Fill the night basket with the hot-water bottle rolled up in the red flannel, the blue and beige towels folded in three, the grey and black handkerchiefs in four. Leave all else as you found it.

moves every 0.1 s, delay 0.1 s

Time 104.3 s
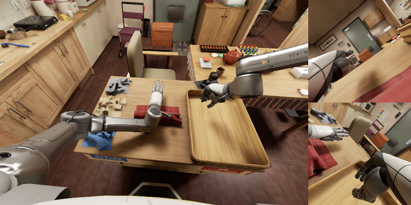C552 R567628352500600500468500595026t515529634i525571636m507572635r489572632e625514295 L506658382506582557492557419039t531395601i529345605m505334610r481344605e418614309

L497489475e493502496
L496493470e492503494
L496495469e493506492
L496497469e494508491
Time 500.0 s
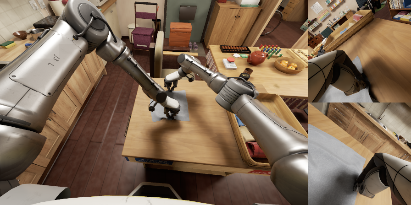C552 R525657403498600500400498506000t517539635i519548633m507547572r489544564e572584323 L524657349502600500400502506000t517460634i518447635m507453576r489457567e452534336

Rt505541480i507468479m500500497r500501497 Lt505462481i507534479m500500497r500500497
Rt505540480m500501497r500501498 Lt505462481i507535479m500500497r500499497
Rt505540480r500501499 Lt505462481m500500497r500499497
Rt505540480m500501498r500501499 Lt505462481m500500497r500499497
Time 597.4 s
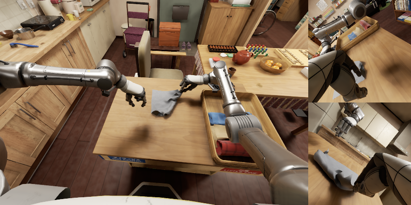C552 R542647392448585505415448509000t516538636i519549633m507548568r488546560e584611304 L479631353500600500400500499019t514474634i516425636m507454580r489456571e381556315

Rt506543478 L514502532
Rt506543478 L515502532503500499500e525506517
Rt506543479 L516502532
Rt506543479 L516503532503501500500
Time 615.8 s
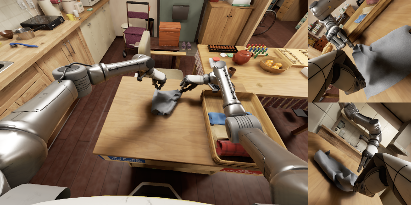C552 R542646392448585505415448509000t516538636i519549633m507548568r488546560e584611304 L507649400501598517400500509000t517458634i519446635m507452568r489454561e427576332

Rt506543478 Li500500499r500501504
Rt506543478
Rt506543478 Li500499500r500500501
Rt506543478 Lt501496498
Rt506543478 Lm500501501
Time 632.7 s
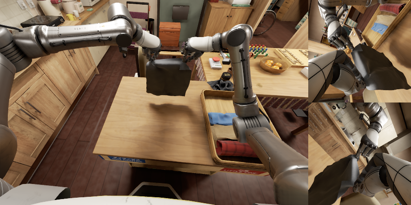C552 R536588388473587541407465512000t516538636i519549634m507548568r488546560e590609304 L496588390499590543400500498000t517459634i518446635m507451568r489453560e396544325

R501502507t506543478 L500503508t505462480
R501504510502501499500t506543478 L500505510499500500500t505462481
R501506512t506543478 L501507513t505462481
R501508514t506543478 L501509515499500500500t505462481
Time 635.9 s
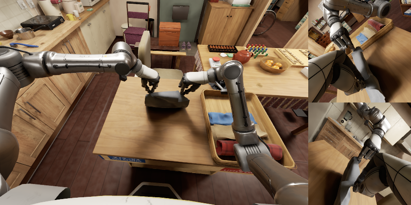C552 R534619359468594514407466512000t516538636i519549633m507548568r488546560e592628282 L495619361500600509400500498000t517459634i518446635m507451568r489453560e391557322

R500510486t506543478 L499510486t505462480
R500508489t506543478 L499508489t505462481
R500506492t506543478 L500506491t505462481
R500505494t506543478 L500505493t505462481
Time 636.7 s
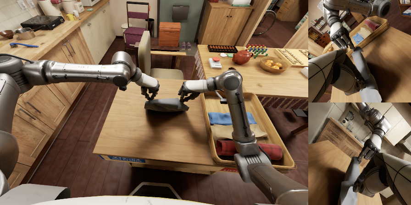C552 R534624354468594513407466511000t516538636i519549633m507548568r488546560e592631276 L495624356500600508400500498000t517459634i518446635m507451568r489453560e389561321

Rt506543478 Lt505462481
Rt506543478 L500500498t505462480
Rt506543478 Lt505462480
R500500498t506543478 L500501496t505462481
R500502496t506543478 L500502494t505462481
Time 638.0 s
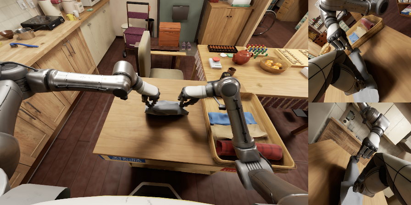C552 R534632350468594512407466512000t516538636i519549633m507548568r488546560e592635269 L495632349498600508400498498000t517459634i518446635m507451568r489453560e389567320

R501512502500500501500t506543478 L501512502500500509500t505462481
R502509508500500502500t506543478 L502509507500500510500t505462481
R502506512500499502500t506543478 L502506512499500510500t505462481
R502504514499499502500t506543478 L503504514499500509500t505462481
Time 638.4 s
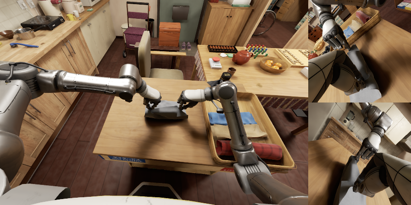C552 R534638352466593512407464512000t516538636i519549633m507548568r488546560e591635269 L495638351485599508401485498000t517459634i518446635m507451568r489453560e396567324

R502504514499500502500t506543478 L502505514499500509500t505462481
R501505513499500502500t506543478 L501506513499500509500t505462481
R501506513499500502500t506543478 L501506513499500508500t505462481
R502507513499500502500t506543478 L502508512499500508500t505463481e523495510
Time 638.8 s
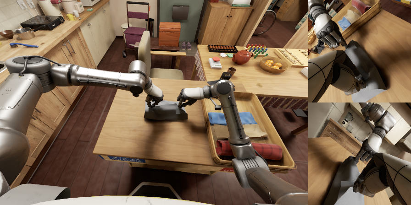C552 R534640358462592510408461511000t516538636i519549633m507548568r488546560e590633274 L495640357472596505404472499000t517459634i518446635m507451568r489453560e405565329

R502508513t506543478 L502509512499500508500t505463481
R502508512500499501500t506543478 L501509512499499507500t505463481
R502509511499499501500t506543478 L500509512498499506500t505463481
R502509512499500501500t506543478 L500510511498499505500t505463481
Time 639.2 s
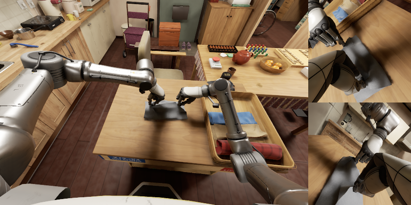C552 R535645363460591508409459511000t516538636i519549633m507548568r488546560e589632278 L496644363462593503407462499000t517459634i518446635m507451568r489453560e414564332

R502510512499500501500t506543478 L500511511499499504500t505463481
R502510510498499501500t506543478 L500512509499500504500t505463481
R501510508t506543478 L500512507499500503500t505463481
R501511505t506543478 L499511506t505463481
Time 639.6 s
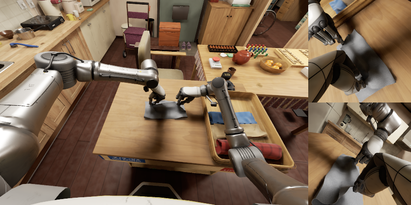C552 R535649368458591505410458511000t516538636i519549633m507548568r488546560e587630281 L496650367456590500410456499000t517459634i518446635m507451568r489453560e421566333

R501510503t506543478 L500510503500500498500t505463481
R501507501t506543478 L500509501500500495500t505463481
R500505500t506543479 L499506500500500495500t505463481
R499503500t506543479 L499503499501500496500t505463481
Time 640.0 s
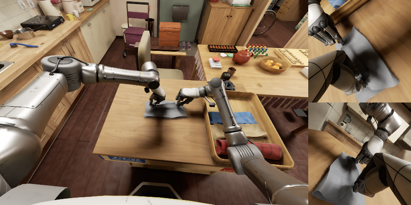C552 R535654369458591505410458511000t516538636i519549633m507548568r488546560e587630282 L497654369460592499408460499000t517459634i518446635m507451568r489453560e420570332

R500501500t506543478 L500502499t505463481
Rt506543478 Lt505463481
Rt506543478 L500499499t505463481
Rt506543479 Lt505463481
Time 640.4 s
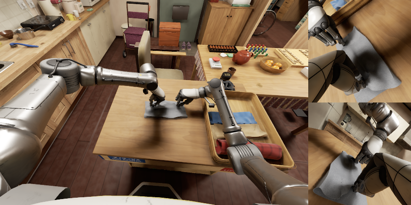C552 R535655370458591505410458511000t516538636i519549633m507548568r488546560e587630282 L497655369462593499407462499000t517459634i518446635m507451568r489453560e419571332

Rt506543479 Lt505463481
Rt506541481i507469480 Lt504464482i507535480
Rt503528488i503483490m500499503r501499503 Lt502477490i504521489m500501503r500502503
Rt500506497i499507500m500498508r501497507 Lt500497497i500498498m500502508r500503507
Rt499493499i497520502m500500509r500499507 Lt499509500i498484501m500500508r500501507
Rt499493499i497521502m500500507r500499506 Lt498511501i498485500m500501508r500501506
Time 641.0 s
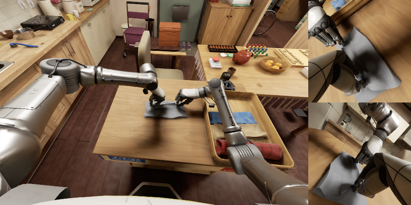C552 R535655370458591505410458511000t517538634i518557634m507547575r489544567e587630282 L497655369462593500407462499000t517460633i518440635m507453575r489456567e419571332

Ri498516501m500500502r500500505 Lt498511501i498488500r500501505
Ri499505500m500500502 Lt499504501i499497500
Rt500500499i499500500m500500502
Rt500501500i500498500 Lt500499500
Li500501500
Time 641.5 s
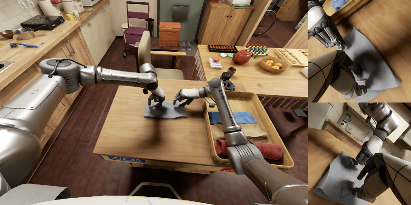C552 R535655370458591505410458511011t515532634i516570635m507547580r489544572e587630282 L497655369462593500407462499011t515469634i516430636m507453580r489457572e419571332

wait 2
R499498499 L499498499
R499495499500500499500 L499495499500500499500
R500491499500500498500 L499491499500500498500
R501487500500500496500 L498487500500500497500
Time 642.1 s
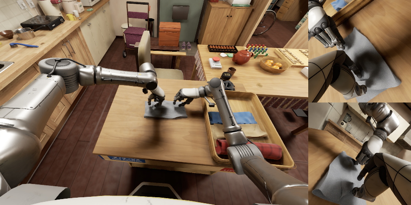C552 R535653370460591505409459511010t515532634i516570635m507547580r489544572e587629282 L497653369463593499407463499011t515469634i516430636m507453580r489457572e418570332

R501484501499500494500 L496484501500500495500
R501482503499500491500e500491513 L494482504500500492500
R501482504499500488500 L493482505500500489500
R501484505498500486500 L492484506500500488500
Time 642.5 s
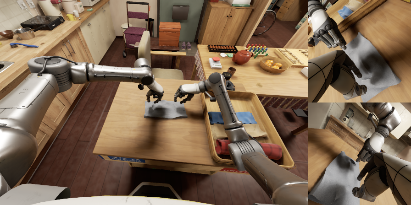C552 R537646371472596504405472512010t515532634i516570635m507547580r489544572e588626287 L495646370474597500403474499011t515469634i516430636m507453580r489457572e411568330

R501487506498500487500 L492487507500500489500
R501490505498500489500 L494491506500500490500
R502492504499500491500 L496494505500500492500
R502495502500500493500 L496496503500500494500
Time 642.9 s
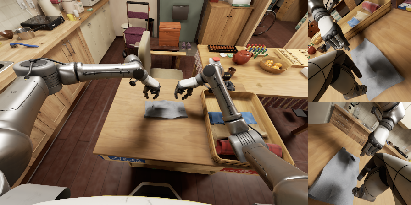C552 R538642374489599501401489512010t515532634i516570635m507547580r489544572e589621293 L493642374489599500401489499011t515469634i516430636m507453580r489457572e404569327

R501496501500500496500 L497497501500500496500
R500498500 L499498500
L500499500500500499500e503497502
R500499499500500500500 Le503497502
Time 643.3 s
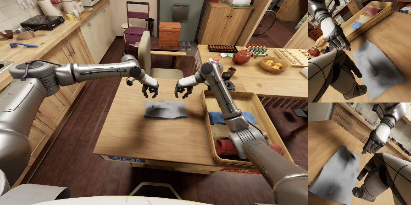C552 R538642374493600501401493512010t515532634i516570635m507547580r489544572e589619294 L493642374493600500400493499011t515469634i516430636m507453580r489457572e402569326

hold
R499499498 L500499498
R498499497500500501500 L500499498500500498500
R496500494500500502500 L501499497500500496500
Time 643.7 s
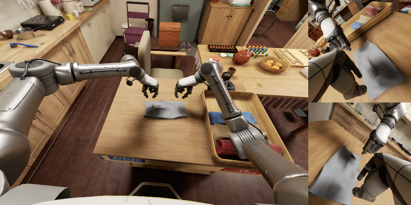C552 R538642374492600501401492512010t515532634i516570635m507547580r489544572e589620294 L493642374494600500400494499011t515469634i516430636m507453580r489457572e402569326

R494501492501500503500 L502500497500500495500
R493501490501500504500 L503501496500499493500
R492502489501500504500 L504502496500499492500
R491503488500500505500 L504503495500500491500
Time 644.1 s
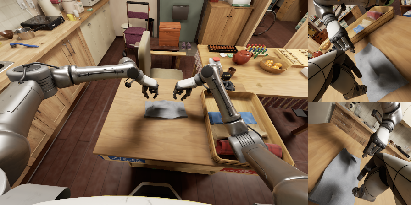C552 R535642370487599502402487512010t515532634i516570635m507547580r489544572e588623290 L495642373504600500400504498011t515469634i516430636m507453580r489457572e399572324

R491505487500500505500 L504505495500500490500
R491506488501500505500 L504506496500500491500
R492507488501500505500 L504508496500500491500
R493509489500500504500 L503510495500500492500
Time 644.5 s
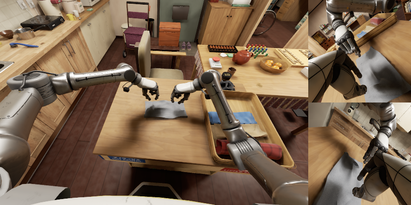C552 R531645365480598503403479512010t515532634i516570635m507547580r489544572e587628284 L497645372518598500402518498011t515469634i516430636m507453580r489457572e397579321

R495511491500500503500 L503511496500500494500
R496513493500500502500 L503513497500500496500
R498513495 L503514498
R500499499 L500499499500500500500
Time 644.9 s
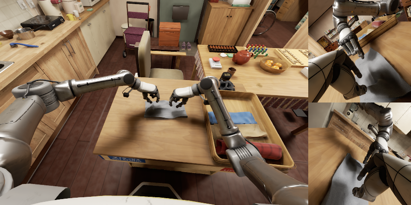C552 R529649363477597503404477512010t515532634i516570635m507547580r489544572e587630281 L499651371524597500403524498011t515469634i516430636m507453580r489457572e398585319

L499492499
hold
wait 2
R502500500
R503500502 L499500499
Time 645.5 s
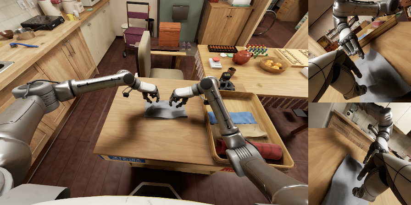C552 R529649363477597502404477512010t515532634i516570635m507547580r489544572e587630281 L498649371524597500403524498011t515469634i516430636m507453580r489457572e397584319

R503501503 L499501499
R504501503 L498502499
R505501504 L498502499
R505502505 L497502499
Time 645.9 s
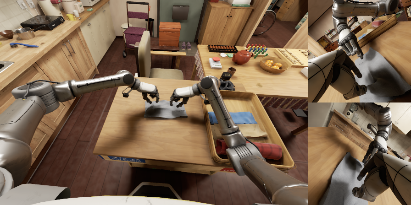C552 R531650365477597502404477512010t515532634i516570635m507547580r489544572e587629282 L497650371524597500403524498011t515469634i516430636m507453580r489457572e397585318

R505502505 L497502499
R506502505 L497502499
R506503505 L498502499
R506503505 L498503499
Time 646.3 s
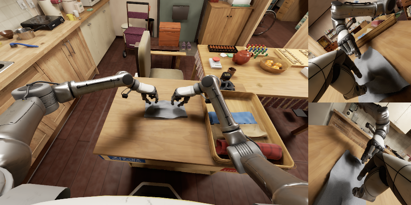C552 R533651367477597502404477512010t515532634i516570635m507547580r489544572e588628284 L496652371524597500403524498011t515469634i516430636m507453580r489457572e396586318

R506502505501500500500 L497503499
R505502505 L497502499
R505502505 L497502499501500500500
R505502505 L497503499
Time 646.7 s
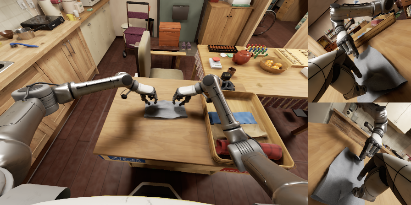C552 R535653370476597503404476512010t515532634i516570635m507547580r489544572e588627286 L495653371524597500403524498011t515469634i516430636m507453580r489457572e396587317

R506503505 L497503499
R506503505 L498502499
R505502504 L498502499
R505501504 L498502499
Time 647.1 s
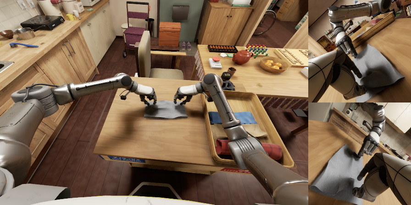C552 R538654373477597503404476512010t515532634i516570635m507547580r489544572e589625287 L494655371524597500403524499011t515469634i516430636m507453580r489457572e395587316

R504501504 L498501499
R503501503 L498501499
R503501502 L498501499
hold
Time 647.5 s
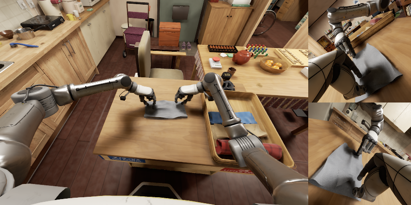C552 R539655375476597503404476512010t515532634i516570635m507547580r489544572e589624289 L493656371524597500403524499011t515469634i516430636m507453580r489457572e395588316

R501500500
hold
R500499499
hold
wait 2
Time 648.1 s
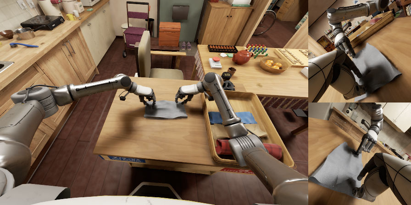C552 R540656375477597503404476512010t515532634i516570635m507547580r489544572e589624289 L493656371524597500403524499010t515468634i516430636m507453580r489457572e395588316

L500500499
L501500499
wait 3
R501496499 L499497499
R502493500500500501500 L498494499
R502490501 L498490499
R502488502 L498487499
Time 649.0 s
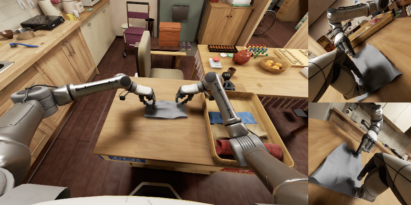C552 R540654375476597503404476512010t515532634i516570635m507547580r489544572e589624289 L492655371524597500403524498010t515468634i516430636m507453580r489457572e394587316

R500485502500500499500 L500484499500500501500e500489505
R498483503500500497500 L501482500500500503500
R496483503499500494500 L503482500500500506500
R494485503499500491500 L505484499500500509500
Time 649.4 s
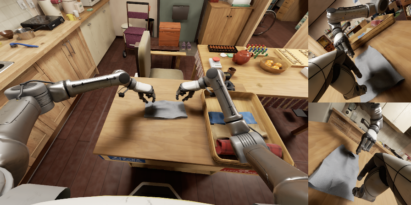C552 R540648377479598503403479512010t515532634i516570635m507547580r489544572e590621292 L492648372521598501402521498010t515468634i516430636m507453580r489457572e394581318

R493487502499500491500 L506487500500500509500
R494490501499500492500 L505490500500500508500
R494493501499500494500 L504493499500500506500
R496495500500500496500 L502495499500500504500
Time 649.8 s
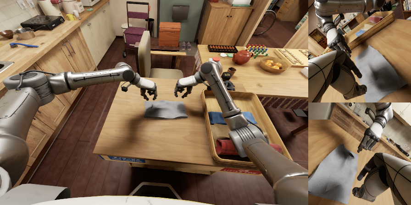C552 R538643378492600501401492513010t515532634i516570635m507547580r489544572e588617297 L494643372508600500400508498010t515468634i516430636m507453580r489457572e397575322

R498497499 L501496499
R499498499500500499500 L501498499500500501500
hold
R500499499
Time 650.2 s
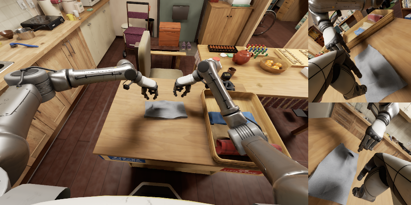C552 R537643378495600501401495513010t515532634i516570635m507547580r489544572e588617297 L494642372505600500400505498010t515468634i516430636m507453580r489457572e398574323

hold
Re515489504
Re532477506
Re537469508
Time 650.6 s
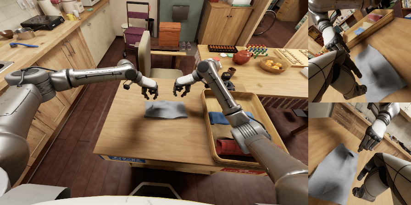C552 R537643378495600501401495512010t515532634i516570635m507547580r489544572e595612298 L494643372505600500400505498010t515468634i516430636m507453580r489457572e398574323

R501499499e535464509
R500499499500500501500e531461511
Re526460511
Re521458512
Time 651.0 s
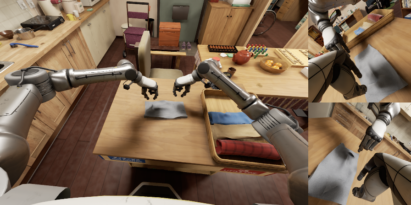C552 R537643378495600501401495512010t515532634i516570635m507547580r489544572e609596302 L494643372505600500400505498010t515468634i516430636m507453580r489457572e398574323

Re516457513
Re512457512
Re507457513
Re502457514
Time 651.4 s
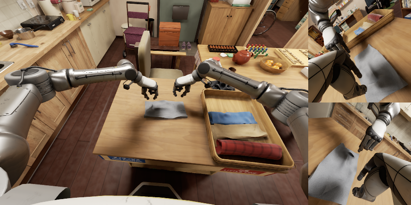C552 R537643378495600501401495512010t515532634i516570635m507547580r489544572e615577307 L494642372505600500400505498010t515468634i516430636m507453580r489457572e398574323

Re498460513
R501498499e495474511
Re496491505
hold
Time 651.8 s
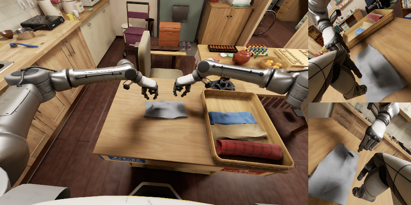C552 R537642378494600501401494512010t515532634i516570635m507547580r489544572e615565311 L494642372505600500400505498010t515468634i516430636m507453580r489457572e398574323

hold
hold
R498499496500500501500 L500499498500500499500
R497499494500500502500 L500499498500500498500
R496499492501500502500 L500499499501500497500
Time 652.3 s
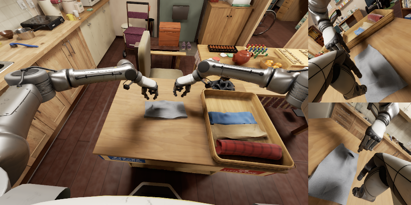C552 R537643377493600501401493512010t515532634i516570635m507547580r489544572e615566310 L494643372506600500400506498010t515468634i516430636m507453580r489457572e397574322

R496500490501500503500 L500500499501500497500
R494501487500500504500 L500500498500500496500
R493502486500500505500 L501501498500500495500
R493502486501500505500 L501503499500500495500
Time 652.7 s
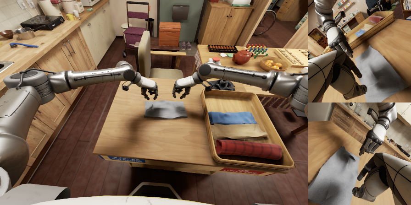C552 R534643373488599501401488512010t515532634i516570635m507547580r489544572e618568308 L495643372512599500401512498010t515468634i516430636m507453580r489457572e396576321

R494503486501500504500 L501503499500500495500
R494504486500500504500 L501504498500500496500
R493504486500500505500 L501505498500500496500
R494506487501500505500e503508495 L502506499501500495500
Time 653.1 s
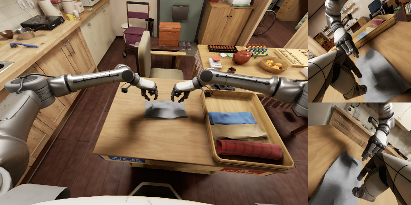C552 R531645368482598502402482512010t515532634i516570635m507547580r489544572e621571304 L495645371518598500402518498010t515468634i516430636m507453580r489457572e395580319

R494508487501500504500 L502508498500500496500
R496510489500500503500 L502511498500500497500e505509499
R497512492 L503512499
R498512495500500501500 L503513498500500499500
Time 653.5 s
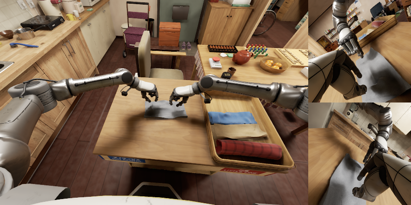C552 R529649363477597503404476512010t515532634i516570635m507547580r489544572e622574303 L497649371524597501403524499010t515468634i516430636m507453580r489457572e396584318

R499512496 L502513498
R500510497 L501511499
R500508499 L501508499
R501506499 L501506499
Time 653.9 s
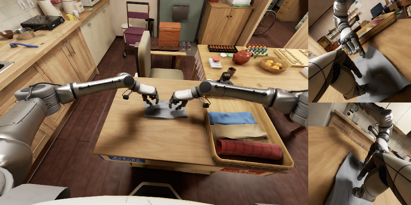C552 R529654362476597503404476512010t515532634i516570635m507547580r489544572e621578302 L498655371524597500403524499010t515468634i516430636m507453580r489457572e398588318

R500504499 L501504499
hold
R500500499
R500500499
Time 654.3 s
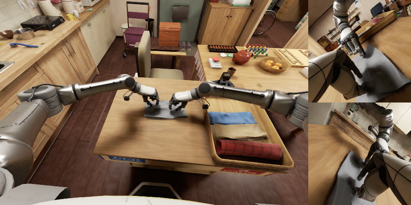C552 R529656362476597503404476512010t516532634i516570635m507547580r489544572e621579302 L498656372524597501403524499010t516468634i516430636m507453580r489457572e398588318

Rt500499500
hold
R500500500 L499501498
R501500501
R503499503t500498500 L498500498
R504499504 L497500499t500502501
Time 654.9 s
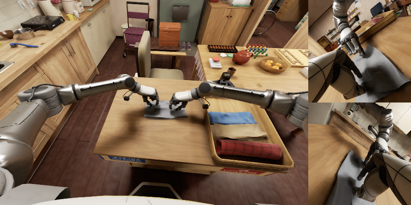C552 R530656363476597503404476512010t516532634i516570635m507547580r489544572e621579302 L498656371524597501403524499009t516467634i516430636m507453580r489457572e398588318

R504500504 L497500499
R504499505t500498501 L496500499t499503501
R505499506 L496500498t499504501
R505500506 L496500498t499505501
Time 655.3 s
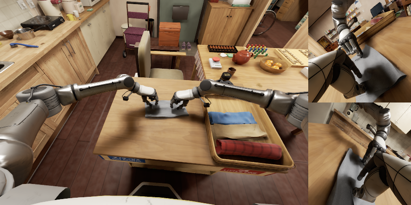C552 R532656366476597503404476512011t515531634i516570635m507547580r489544572e620580302 L496656371524597501403524499008t516466634i516430636m507453580r489457572e397588317

R505500505 L496500499
R506500505 L496501499t499506501
R505500506 L496501499
R505500506 L496500499t499507501
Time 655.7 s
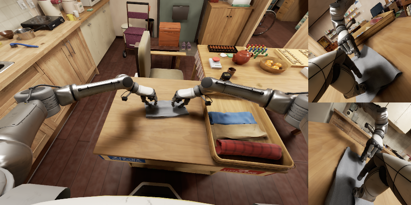C552 R534656369476597503404476512010t516532634i516570635m507547580r489544572e620581302 L495656371524597501403524499008t516466634i516430636m507453580r489457572e396588317

R505500506 L496500499
R505500506 L496501499t499507501
R505500506t500497500 L496501500t499507501
R506500505t500496500 L496501500
